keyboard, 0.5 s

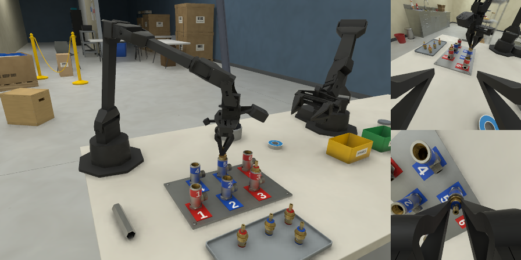R 82 348 703, -2 100 0, 8 0 100, 16. L 349 281 826, -70 37 -60, -67 -6 74, 66. Camera 440, 0 37 93, 100 0 0

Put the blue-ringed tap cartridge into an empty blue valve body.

R> k1 e59 x5
